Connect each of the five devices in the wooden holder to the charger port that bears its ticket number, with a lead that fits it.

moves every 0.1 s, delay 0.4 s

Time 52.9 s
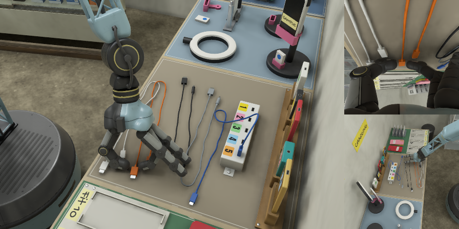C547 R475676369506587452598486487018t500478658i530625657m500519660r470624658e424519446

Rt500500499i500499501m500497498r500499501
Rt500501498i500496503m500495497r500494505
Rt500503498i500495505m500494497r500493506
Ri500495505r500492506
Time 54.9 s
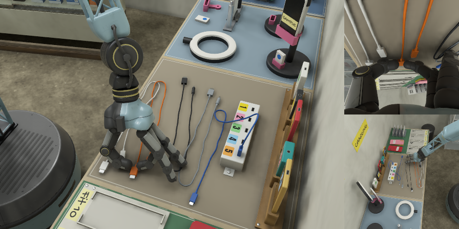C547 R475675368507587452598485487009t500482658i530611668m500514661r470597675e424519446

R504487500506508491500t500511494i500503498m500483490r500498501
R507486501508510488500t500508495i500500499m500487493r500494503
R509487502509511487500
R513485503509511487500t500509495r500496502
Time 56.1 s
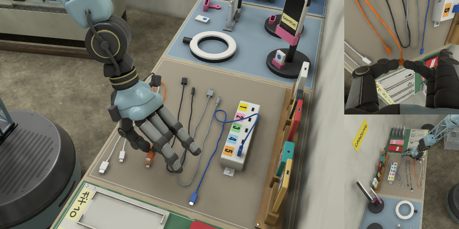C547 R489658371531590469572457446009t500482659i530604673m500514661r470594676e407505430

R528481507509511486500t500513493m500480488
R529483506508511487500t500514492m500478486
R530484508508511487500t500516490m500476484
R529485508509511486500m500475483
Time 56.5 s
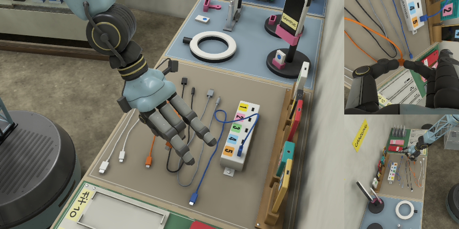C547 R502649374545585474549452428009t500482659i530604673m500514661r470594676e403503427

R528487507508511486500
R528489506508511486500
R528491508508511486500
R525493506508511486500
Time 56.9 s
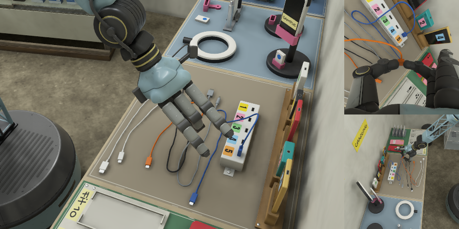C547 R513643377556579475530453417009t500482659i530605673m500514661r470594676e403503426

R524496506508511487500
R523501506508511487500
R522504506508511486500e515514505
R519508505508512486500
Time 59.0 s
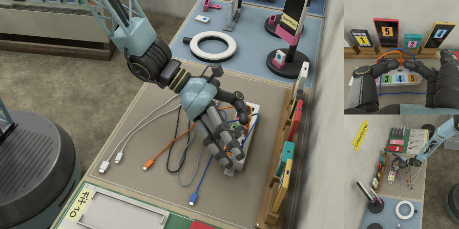C547 R541655383581543460457497410009t500482659i530605672m500514661r470594677e422529424

R499504500
R499505500500499500500
R499506500
R499505500
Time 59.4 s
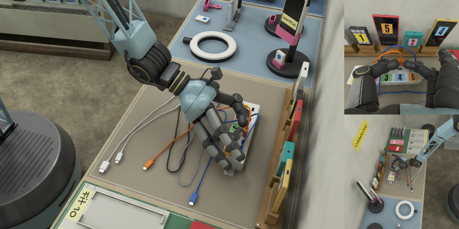C547 R541658383581544461458497409009t500482659i530599675m500514661r470594677e423530423

R501505501
R501504501
R500503500
R501502499
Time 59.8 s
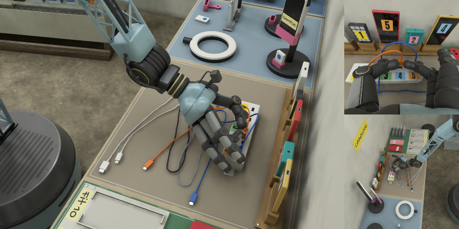C547 R540660383581544462459497409009t500482659i530598675m500514661r470594677e423532422

R501502499
R500502500
R500502500
R500503500
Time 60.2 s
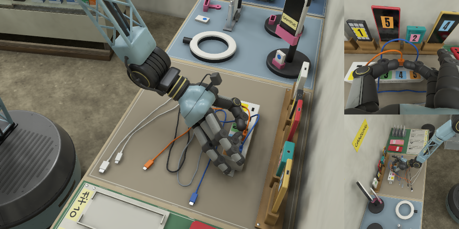C547 R541661383581544462459497409009t500482659i530598675m500514661r470594677e424533422

Rt500510495i500499500m500485492r500501499
R500502500t500511494m500483490
Rt500513492i500499500m500481488
Rt500514492i500498501m500478487
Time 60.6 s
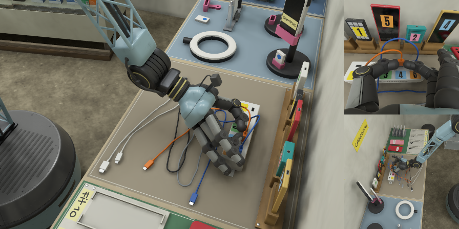C547 R541662383581544462459497409009t500482659i530598675m500514661r470594677e424534422

Rt500516491m500476485
Rt500517490i500498501m500474483
Rt500519487i500499500m500471479
R500503500t500522485m500466475
R500504500t500523484m500466474
R500505500
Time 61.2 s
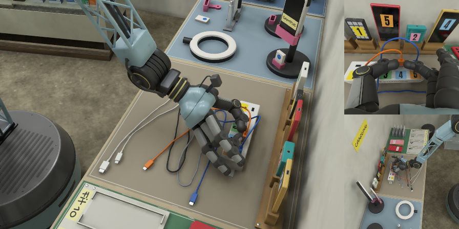C547 R541662383581544462459497409009t500482659i530596676m500514661r470595676e424534422

R500505500m500465474
R499506500
R500507500
R500508500
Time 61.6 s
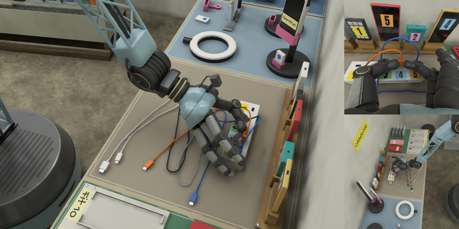C547 R541663383581544462459497409009t500482659i530595676m500514661r470595676e424534422

hold
R500508500
hold
R500506500
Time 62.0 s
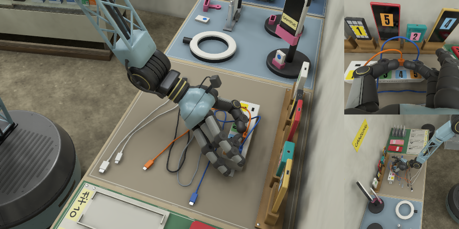C547 R541663383581543462459497409009t500482659i530595676m500514661r470595676e424535421

hold
hold
R500502500t500521485i500503499m500468476r500503499
R500500500500500500500t500513491i500514493m500480487r500513493
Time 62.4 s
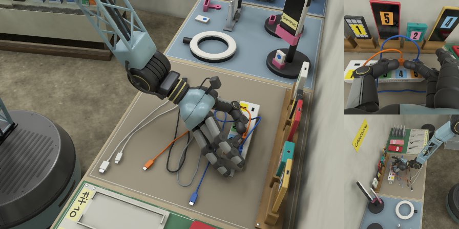C547 R541664383581543462459497409009t500482659i530595676m500514661r470595676e424535421

R500499500t500503497i500523486m500496496r500521488
Rt500499499i500521486m500503499r500525483
Ri500516489r500518487
Rt500498499i500510492m500503499r500510492
Rm500502500
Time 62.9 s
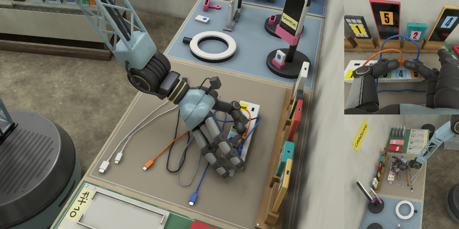C547 R541664383581543462459497409009t500482659i530611667m500514661r470611668e424535421

Rt500499500
R499498501t500497500m500503500
R496496502t500496500m500504500
R491491504500499502500t500496500
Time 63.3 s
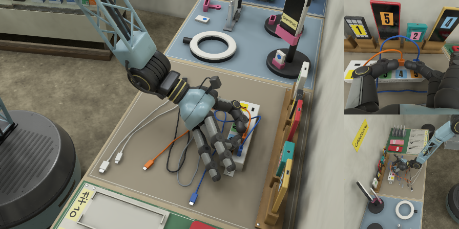C547 R541664383581543462459497409013t500481658i530624658m500517660r470624658e424535421

R485485505500497506500
R481480506499495510500
R479478506499493514500
R479477506499492516500
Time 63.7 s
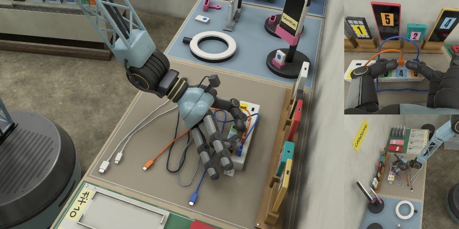C547 R539662384581544462459497409020t500478658i530624657m500521660r470624657e423532422

R478476505499491518500
R477477504500491518500
R477477502500490518500
R476478500499490518500
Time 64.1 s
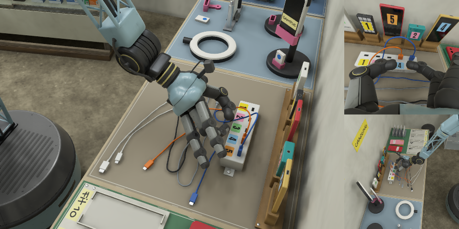C547 R530653387575558468469489406022t500476658i530624657m500521660r470624657e415517425

R474478499498489517500
R471478499497488516500
R467479496496487514500
R465481495494486513500
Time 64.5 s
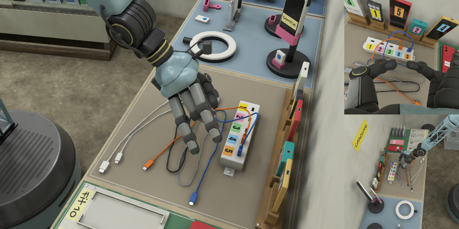C547 R520644388562575477486482403022t500476658i530624657m500521660r470624657e406504429

R464485495493486513500
R464489493493486513500
R464495491493486513500e483489496
R464501489493487513500
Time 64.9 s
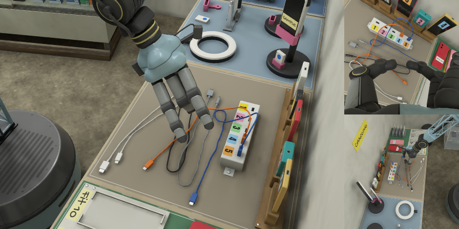C547 R506636388550585482508475403022t500476658i530624657m500521660r470624657e395495429

R465505489493487513500
R466511490493487513500
R467516489492487513500
R469520489492487513500
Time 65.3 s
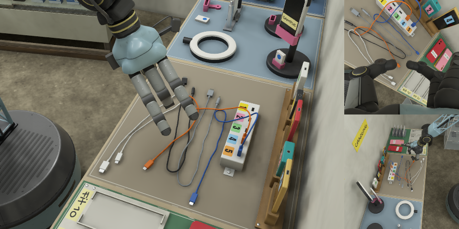C547 R490633384537591482531469410022t500476658i530624657m500521660r470624657e388490429

R471524490492488513500
R473527490492488513500
R475529490491488513500
R477530491491488513500
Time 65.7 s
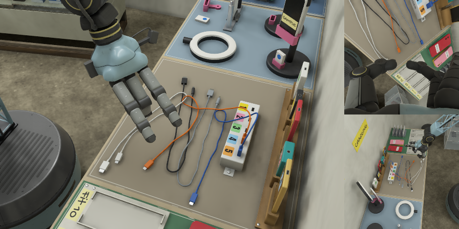C547 R474641379522595477557468424022t500476658i530624657m500521660r470624657e388489430

R480531493491488513500
R483531494491489513500
R486529495491489512500
R489525497491489512500e530522523
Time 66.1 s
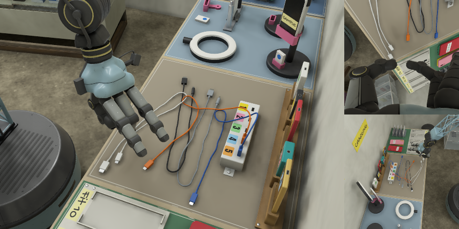C547 R465652376511595470573472437022t500476658i530624657m500521660r470624657e397494433

R492520498491490511500e527521524
R496514499493492509500
R498508500495495506500
R499504500497498503500
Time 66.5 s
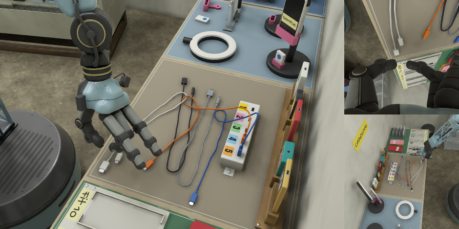C547 R458664373499591459587480454022t500476658i530624657m500521660r470624657e409503441

hold
hold
hold
hold
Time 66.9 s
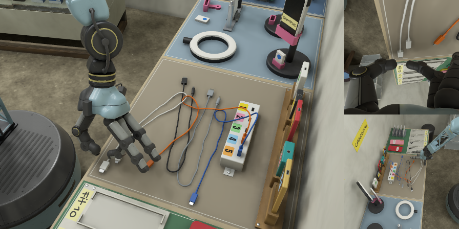C547 R456668373494588452592486463022t500476658i530624657m500521660r470624657e416508447

R500502500500499500500
R500505500
R500506500
R500506500500499500500
R500505500
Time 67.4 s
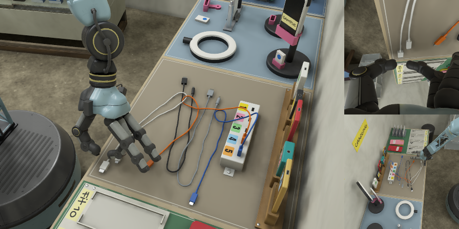C547 R457668373495588452592486463022t500476658i530624657m500521660r470624657e416509447

R500505500
R500506500
R500506500500499500500
R500506500
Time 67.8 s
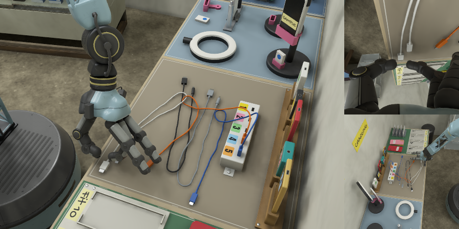C547 R457671373495588452592486464022t500476658i530624657m500521660r470624657e418511448

R500505501
R500505500
R500505500
R500505500
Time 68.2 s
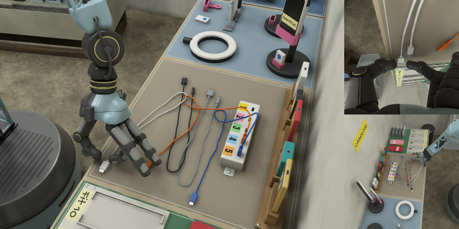C547 R457673373495588452593486465022t500476658i530624657m500521660r470624657e420513448

R500505500
R500505500
R500499500
hold
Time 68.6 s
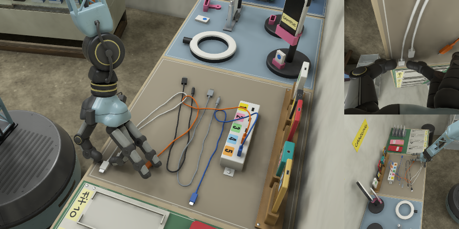C547 R457676373495588452593486465022t500476658i530624657m500521660r470624657e421514449

Rt500499501
hold
hold
R500500500
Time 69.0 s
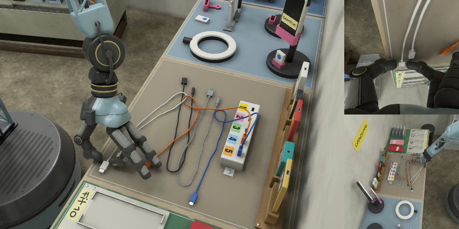C547 R457676373495588452593486465022t500477657i530624657m500521660r470624657e421514448

Rt500504500m500497500
Rt500505500m500495500
Rt500505500
Rt500504500m500495500
Rt500503500m500495500
Rt500503500m500495500
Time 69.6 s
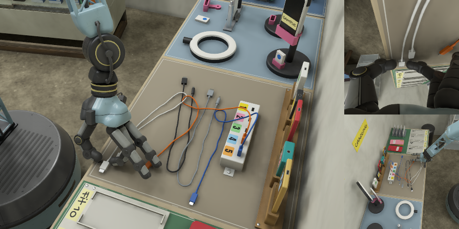C547 R457676373495588452593486465018t500478658i530624657m500519660r470624657e421514449

Rt500499499m500499499
Rt500502498i500497503m500495497r500497502
Rt500504497i500493506m500492495r500493506
Rt500505497m500491495r500492506
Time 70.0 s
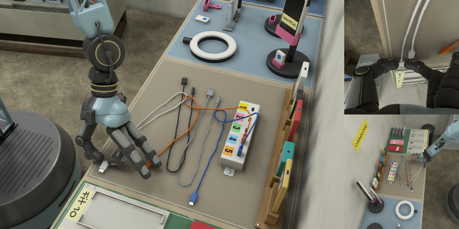C547 R457676373495588452593486465011t500481658i530624657m500515660r470624657e421514449

Rt500506497i500492506m500490495r500492506
Ri500492506r500492506
Ri500492506r500492505
Ri500492505r500492505
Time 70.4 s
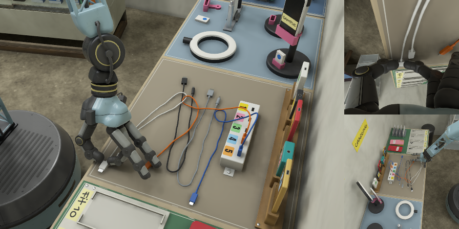C547 R457676373495588452593486465010t500481658i530619662m500515660r470619662e421514449

Ri500492505r500492505
Ri500492505r500492505
Ri500492505r500492505
Ri500492505r500491504
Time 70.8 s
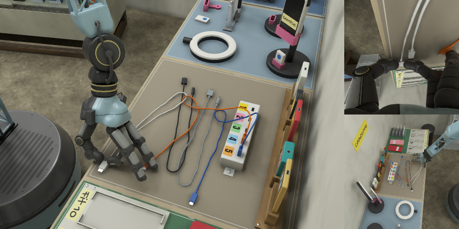C547 R457675373496588452593486465010t500481658i530613666m500514660r470610668e421514449

Ri500492505r500493503
hold
hold
Ri500495503
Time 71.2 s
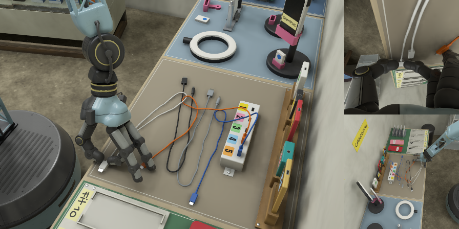C547 R457675373496588452593485465010t500481658i530607670m500514660r470601674e421514449

hold
hold
R499500500t500510495i500497501m500485491r500502499
R499497500t500514492m500477486
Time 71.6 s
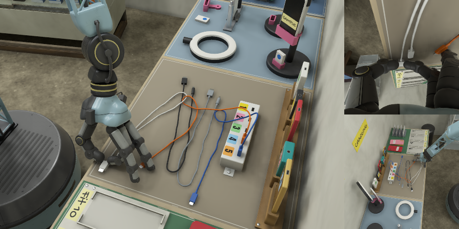C547 R457675373496588452592485465010t500481658i530606671m500514660r470595676e421514449

R500494500501502499500t500515491i500496502m500477485r500501500
R501490500502503496500t500516491i500493503m500476485r500499501
R503487500503505493500t500513493i500492504m500481489r500497502
R506486502505507490500t500510495i500492504m500486493r500494502
R510486503506509487500t500508496i500494503m500488494r500496501
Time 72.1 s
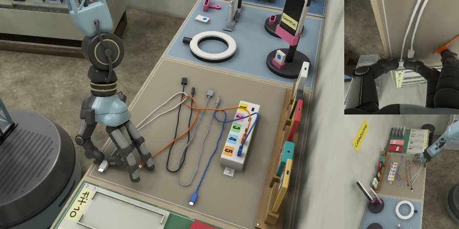C547 R457674373496588452592484464009t500481658i530603672m500514660r470597675e420513449

R513485504506510485500t500508495i500497501m500487493r500499500
R518483506506510485500t500510494i500499500m500484491r500502499
R521482507506509485500t500508495m500488493
R524482508507509485500
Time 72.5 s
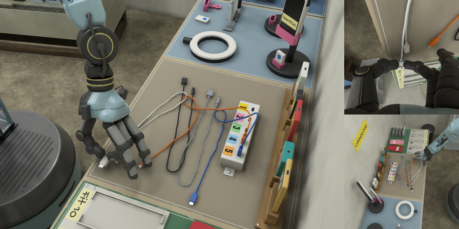C547 R459669374503590457587476456009t500482659i530595676m500514660r470592677e414507446

R527482510507509485500i500501500r500501500
R530481510506510485500m500487493
R532482511506510485500t500510494m500484491r500501500
R534483512506509485500t500508495i500499500m500487493r500499500
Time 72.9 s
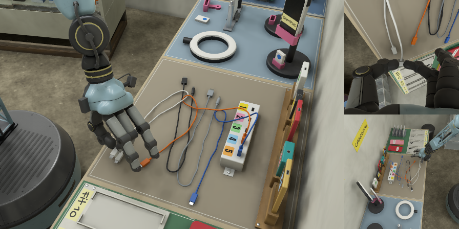C547 R467662376518591463572462442009t500482659i530593677m500514660r470593676e408501443

R535484512506509485500t500510494m500485491r500499500
R537485513506510485500t500511493i500500499m500482490r500501500
R538486513506510484500t500513492i500501500m500480488r500501500
R538488512506509484500t500514491m500478486
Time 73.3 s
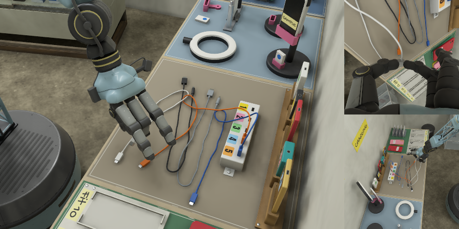C547 R483653381534588467551453428009t500482659i530594677m500514660r470594676e405498444

R538490511506509485500t500516490i500501500m500476484
R538492511506510485500
R539494511506510484500
R537497511506509484500e519516520
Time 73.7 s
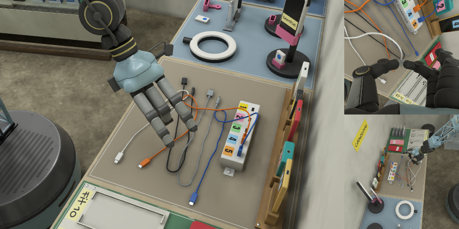C547 R499647387549581469529451418009t500482659i530595676m500514660r470595676e407499448

R537499510506509485500e520519521
R535502509505510485500e521521519
R534505507505510485500e521524517
R532508506505510484500
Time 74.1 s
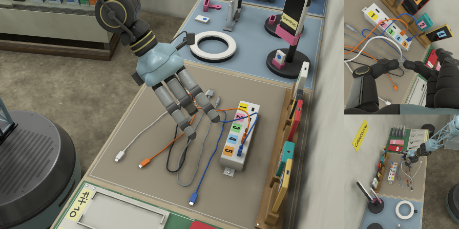C547 R514644390560573468508454411009t500482659i530595676m500514660r470595676e414504454

R530511505506510484500
R527513503506510485500
R524516501505509485500
R520517500504509486500
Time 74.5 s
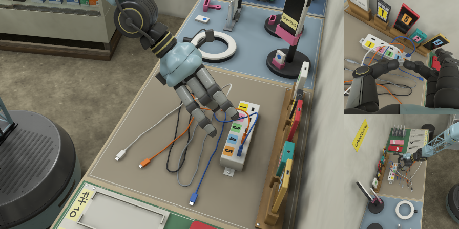C547 R530645394570562464486463408009t500482659i530595676m500514660r470595676e422514460

R516516500504508488500
R510512499503505491500
R506508499502503494500t500515491i500499500m500477486
Rt500512493i500497501m500482490r500497501
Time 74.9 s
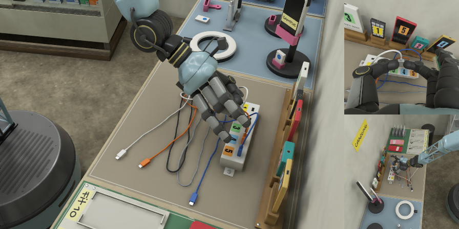C547 R542652394577548457464477410009t500482659i530595676m500514660r470595676e431527464

Rt500508495i500497501m500487493
Rt500509495i500499501r500498501
Ri500501500r500501500
R500500499
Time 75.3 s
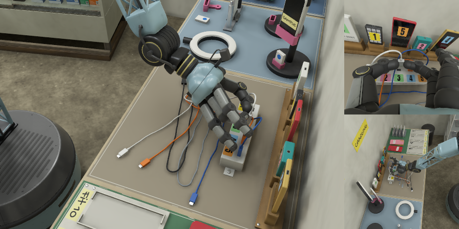C547 R545655394579542455457484411009t500482659i530593677m500514661r470594677e434533464

R499502499
R499505499499499501500
R499506500499498501500
R499505500500498501500
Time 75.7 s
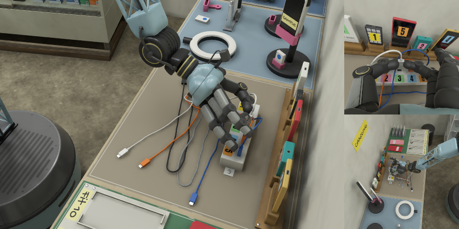C547 R545655394579542455458483411009t500482659i530593677m500514661r470593677e434533464

R499505500500498500500
R499506500500498500500
R499506499
R499505499500499501500e502504501
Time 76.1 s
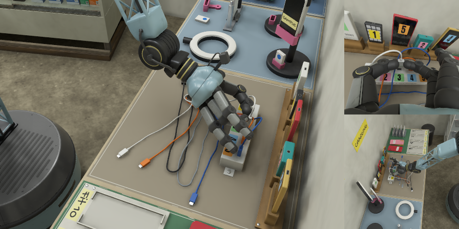C547 R545657394579542456460482410009t500482659i530593677m500514661r470594677e435534462

R500505499e503505503
R500505500e502504501
R500503499e501503499
R500502499e501503499
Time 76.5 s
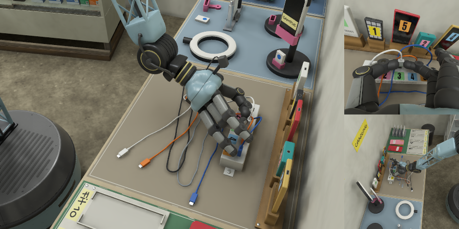C547 R545660393580543458462482409009t500482659i530593677m500514661r470594677e435535461

R501501499e501502499
R501501500e501502500
Rt500510494i500502499m500485491r500501499e501502501
R500502502t500509495i500501499m500486493
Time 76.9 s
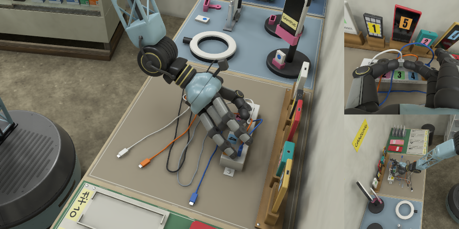C547 R545661393580543458462482409009t500482659i530593677m500514661r470594677e436537461

Rt500511494m500483491
Rt500512493m500481489
R500502501t500514491m500479487
R500503500t500515490m500477485
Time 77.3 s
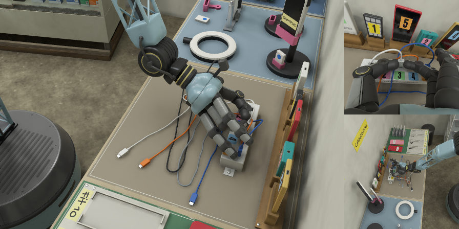C547 R545661394580543458462482409009t500482659i530594676m500514661r470594676e436537462

R500504499t500517490m500475484
hold
R499505498
R499506498t500517489
hold
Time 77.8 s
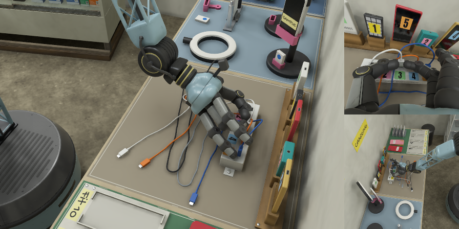C547 R545661394580543458462482409009t500482659i530594676m500514661r470595676e436537462

R500501500
hold
R501501500
hold
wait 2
